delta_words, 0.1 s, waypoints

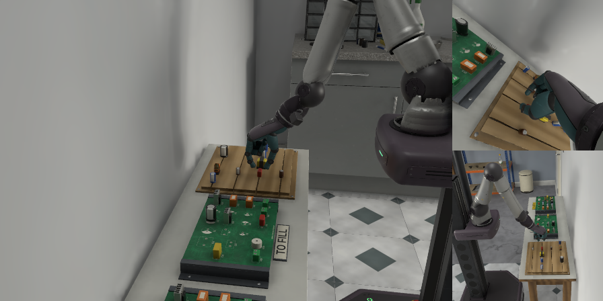R 90 530 1141, -4 100 0, -99 -4 16, 11, tips 15 29 124, 15 66 125, 7 44 74, -10 40 66, -21 39 60. Base. Camera 586, 0 39 92, 100 1 0

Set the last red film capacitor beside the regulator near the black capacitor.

R right 2 down 13 away 41 tipaway 0 close 1t500500500i500500500m500500500l500500500 B500500500
